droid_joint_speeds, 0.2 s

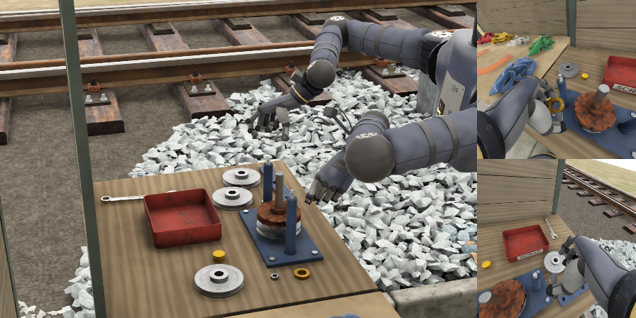R joints 90 51 -95 126 43 -79 124, 533 -152 202, 24 36 -90, 83 -56 0, 30, tips 16 16 107, 16 79 108, 6 43 74, -10 40 66, -21 39 59. L joints 85 19 -105 127 45 -111 171, 442 54 139, 36 -25 -90, -56 -83 0, 19, tips 17 -23 107, 17 -69 108, 6 -45 63, -10 -43 56, -22 -42 51. Torso joints 718. Base. Camera 715 1505 929, -6 -90 -42, -100 7 -1

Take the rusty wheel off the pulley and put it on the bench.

[-0.05, -0.73, 0.02, -0.09, -0.04, -0.46, 0.46, 0.68, 0.000, 0.000, 0.000, 0.000, 0.000, 0.000, 0.000, 0.000, 0.000, 0.000, 0.000, 0.000, 0.000, 0.000, 0.000, -0.21, 0.41, -0.50, 0.19, -0.57, 0.27, 0.11, 0.96, -0.001, 0.035, 0.015, -0.010, -0.027, 0.017, 0.000, -0.005, -0.005, 0.000, 0.000, 0.000, 0.000, 0.000, 0.000, 0.009, 0.000, 0.000, 0.00]
